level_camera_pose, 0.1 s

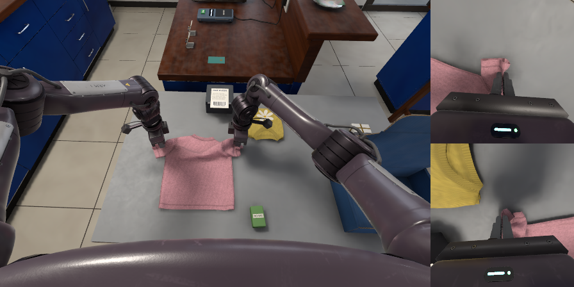R 92 679 435, 0 100 1, -9 1 -100, 2. L -214 682 431, 0 100 0, -29 0 96, 3. Base. Head 0 57. Camera 705, 0 84 54, 100 0 0
R523670359500600501491501400002 L446671358500600500471500596003 B500500500 E500500

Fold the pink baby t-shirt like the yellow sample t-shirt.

R524670358500600500490500400000 L446671358500600500471500596002
